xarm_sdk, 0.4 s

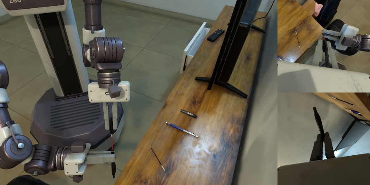R 566 158 111, 24 97 0, -80 20 -56, 8. L 518 158 180, 54 -13 -83, -24 -97 0, 11. Camera 864 140 664, -68 20 -70, 28 96 0
right.set_servo_cartesian([566.4, 157.7, 110.8, -89.9, 56.0, -13.8])
right.set_gripper_position(68)
left.set_servo_cartesian([518.2, 157.6, 180.1, -179.9, -34.0, -14.1])
left.set_gripper_position(86)

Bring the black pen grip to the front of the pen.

right.set_servo_cartesian([566.4, 157.9, 110.8, -90.0, 56.0, -13.8])
right.set_gripper_position(0)
left.set_servo_cartesian([522.0, 155.7, 173.3, -179.9, -34.0, -14.1])
left.set_gripper_position(65)
